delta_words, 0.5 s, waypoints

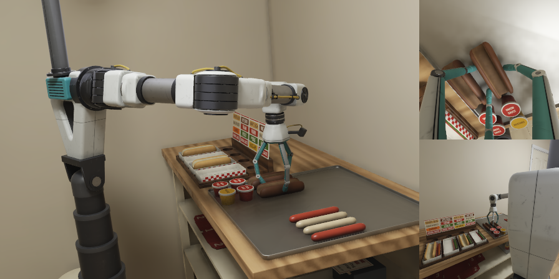R 175 472 1303, -1 100 3, -70 1 -71, 72, tips 0 -41 199, 38 22 199, -37 21 199. Base. Camera 504, -2 23 97, 100 10 0

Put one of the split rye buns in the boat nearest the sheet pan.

R up 10 close 22t500508499i488492498m510495499
